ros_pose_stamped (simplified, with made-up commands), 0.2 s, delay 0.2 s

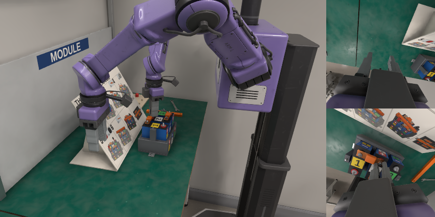R 369 -25 937, 0 0 -100, 52 -85 0, 11. L 466 337 1013, 0 0 -100, -3 -100 0, 46. Base. Camera 195 943 1435, 12 -89 -44, -99 -15 3
right_pose: {position: {x: 0.3689, y: -0.0253, z: 0.9368}, orientation: {x: 0.963, y: 0.271, z: 0.000, w: 0.002}}
right_gripper: {position: 0.0111}
left_pose: {position: {x: 0.4660, y: 0.3372, z: 1.0129}, orientation: {x: -1.000, y: 0.013, z: 0.001, w: 0.001}}
left_gripper: {position: 0.0458}
base: {forward: 0.0000, left: 0.0000, turn_left: 0.000}

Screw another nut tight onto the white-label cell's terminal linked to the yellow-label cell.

right_pose: {position: {x: 0.3764, y: -0.0297, z: 0.9366}, orientation: {x: 0.769, y: 0.640, z: 0.000, w: 0.001}}
right_gripper: {position: 0.0132}
left_pose: {position: {x: 0.4667, y: 0.3367, z: 1.0129}, orientation: {x: -1.000, y: 0.013, z: 0.001, w: 0.001}}
base: {forward: 0.0001, left: 0.0000, turn_left: 0.000}
